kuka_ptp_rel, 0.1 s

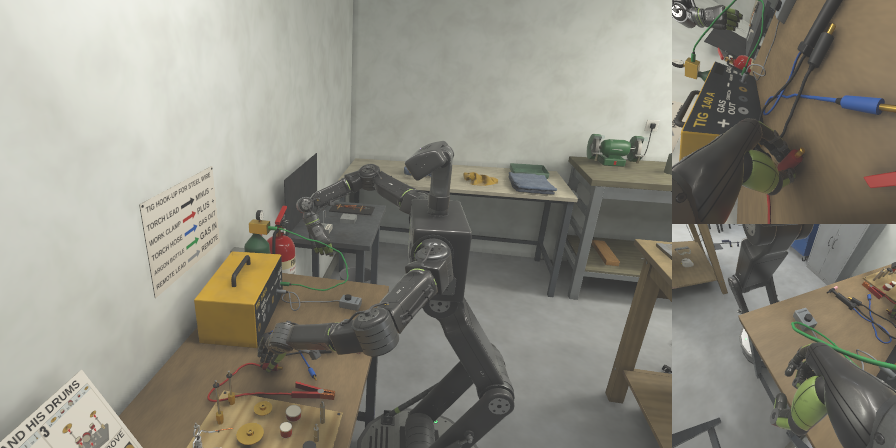R joints 107 48 -125 82 -52 88 93, 416 -321 116, -19 -37 -91, -47 85 -25, 15, tips 17 26 107, 17 69 108, 6 43 74, -10 40 66, -21 39 60. L joints 78 65 -103 91 -57 33 87, 510 287 18, 41 2 -91, -6 100 0, 15, tips 15 -32 125, 21 -62 126, 4 -63 126, -13 -56 122, -27 -58 109. Torso joints 458. Base. Camera 177 1378 947, 11 -92 -38, -99 -13 1

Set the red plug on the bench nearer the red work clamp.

R: GRIP(15.4)
L: GRIP(19.5)
L: SET_thumb({thumb_x -0.2, thumb_y 2.3, thumb_z 0.1})
L: SET_index({index_x -0.1, index_y -2.3, index_z 0.2})
L: SET_middle({middle_x 0.0, middle_y -2.2, middle_z 0.2})
L: SET_ring({ring_x 0.0, ring_y -3.0, ring_z 0.0})
L: SET_little({little_x 0.0, little_y -3.0, little_z 0.0})
